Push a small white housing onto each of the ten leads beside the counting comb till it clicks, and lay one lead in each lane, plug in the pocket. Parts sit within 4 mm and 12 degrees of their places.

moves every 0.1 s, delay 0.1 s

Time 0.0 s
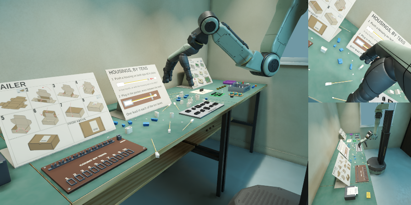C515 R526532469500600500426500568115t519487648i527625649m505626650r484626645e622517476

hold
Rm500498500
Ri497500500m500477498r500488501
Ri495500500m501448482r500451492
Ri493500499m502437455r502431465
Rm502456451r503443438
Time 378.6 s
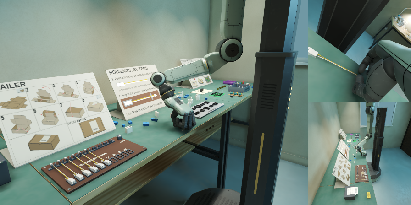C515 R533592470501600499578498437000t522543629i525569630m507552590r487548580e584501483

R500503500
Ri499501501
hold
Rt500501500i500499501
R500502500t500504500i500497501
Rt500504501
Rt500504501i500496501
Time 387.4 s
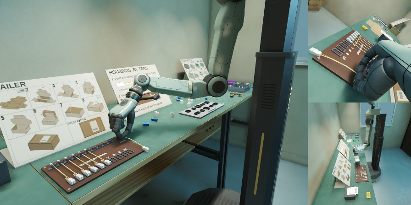C515 R466585440492598482441481422000t524550629i527564630m508554575r486552567e571540482

hold
R500500500
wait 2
R500500500503501499500
R500500500505502499500
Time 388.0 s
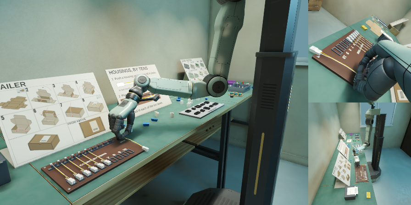C515 R466586440491598482441480422000t524550629i527564630m508554575r486552567e571540482

R499499500505502499500
R499499500505502498500t503512493
R499499500503502499500
hold
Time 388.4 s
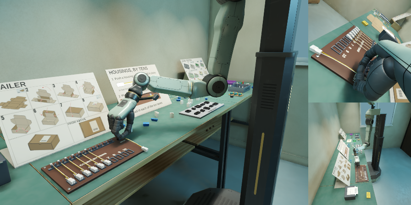C515 R466586440493599490438488423000t524550629i527564631m508554575r486552567e570540481

hold
hold
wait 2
R500500501
R499500501
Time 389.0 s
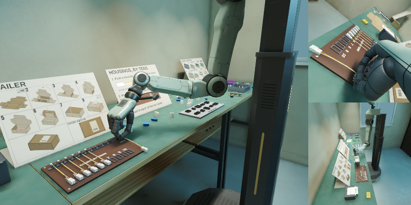C515 R466586440493599491437488423000t524550629i527564631m508554575r486552567e570540481

R498500501
R498500501
hold
hold
R501499500
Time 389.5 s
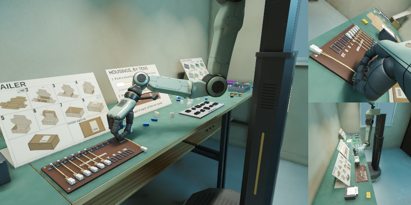C515 R465586440493599491437488423000t524550629i527564631m508554575r486552567e569540481

hold
R502500499
R502500498
R501500499
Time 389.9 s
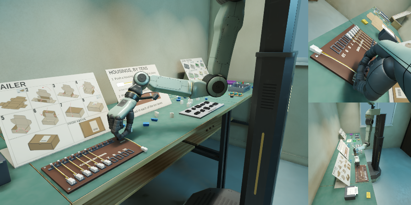C515 R466586440493599491437488423000t524550629i527564631m508554575r486552567e570540481

hold
hold
R499500501
hold
hold
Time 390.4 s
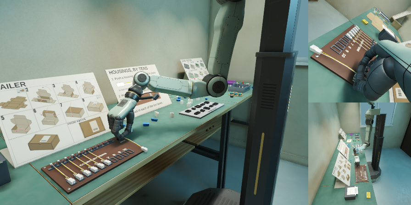C515 R466586440493599491437488423000t524550629i527564631m508554575r486552567e570540481

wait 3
R499500500
hold
R499500501
R499500501
hold
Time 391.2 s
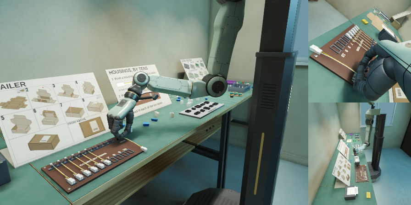C515 R465586440493599491437488423000t524550629i527564631m508554575r486552567e569540481

hold
R498500502501500500500
R496500503
R495499504t504512492
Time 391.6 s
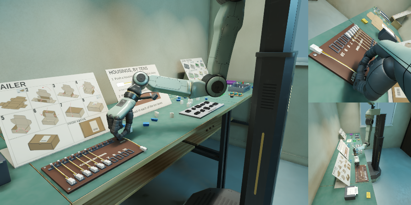C515 R464586441493599491437489423000t524550629i527564631m508554575r486552567e569540481

R495499504t503511493i499492496
hold
hold
Rt500511493i502490494m500500501r500499501
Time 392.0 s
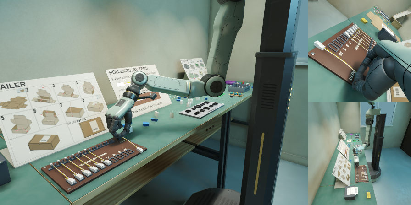C515 R464586442493599491437489423000t526550629i525564631m508554575r486552567e568540481

hold
Ri502490495
R498500503
hold
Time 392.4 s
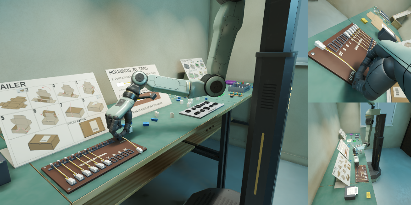C515 R463586442493599491437489423000t527550629i525564631m508554576r486551568e568540481

hold
R499500501i502490494
R500501500
R501501500t499510494i502491495
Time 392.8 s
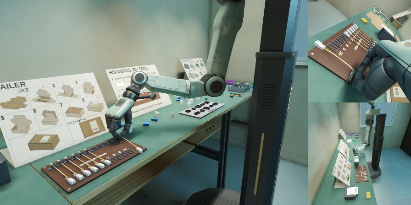C515 R463586442493599491437489423000t527550629i525564631m508554576r486551568e568540481

R501500500500499500500t498507496i501494497m500499501r500500501
R501500500501496500500t497505497i500495498m500499503r501499502
R500501500501493501500m500499504r501499503
R500501500501491502500
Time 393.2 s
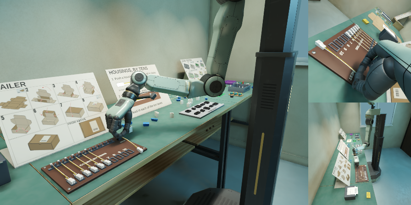C515 R464586442493599492440490420000t526550629i525564631m508553578r486550570e567540481

R500500500501492502500t498504497i501496498m500500502r500500502
R499500501501495501500
R497500502t498504497m500500502r500499502
R496500503
